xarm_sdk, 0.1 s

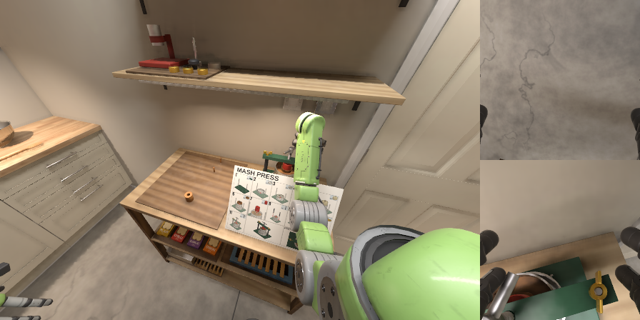R 618 -571 1123, 43 -55 -72, -79 -61 0, 100, tips 19 -58 146, 18 58 147, -18 58 147, -18 -58 147. L 421 540 956, 27 6 -96, -49 -85 -19, 126, tips 18 74 147, 18 -74 147, -18 -74 147, -18 74 147. Base. Head -20 39. Camera 114 -29 1563, 73 -27 -63, -34 -94 0
right.set_servo_cartesian([617.7, -570.5, 1123.1, -179.8, -43.8, -52.2])
right.set_gripper_position(674)
right.move_thumb(18.5, -58.1, 146.5)
right.move_index(18.4, 57.9, 146.6)
right.move_middle(-18.4, 58.1, 146.5)
right.move_ring(-18.4, -58.3, 146.7)
left.set_servo_cartesian([421.0, 539.6, 955.9, -168.7, -11.4, -32.0])
left.set_gripper_position(850)
left.move_thumb(18.4, 74.0, 146.6)
left.move_index(18.4, -74.1, 146.5)
left.move_middle(-18.4, -74.1, 146.5)
left.move_ring(-18.4, 74.1, 146.5)
base.move(0.0, 0.0, 0.0)
head.move(-20.0, 39.0)

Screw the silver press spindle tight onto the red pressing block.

right.set_servo_cartesian([619.3, -569.7, 1134.2, -180.0, -43.9, -52.1])
right.set_gripper_position(565)
right.move_thumb(18.5, -48.5, 146.5)
right.move_index(18.4, 47.8, 146.6)
right.move_middle(-18.4, 47.4, 146.5)
right.move_ring(-18.4, -59.3, 146.7)
left.set_servo_cartesian([420.9, 539.5, 956.0, -168.7, -11.4, -32.0])
base.move(-0.1, 0.0, 0.0)
head.move(-20.1, 39.0)
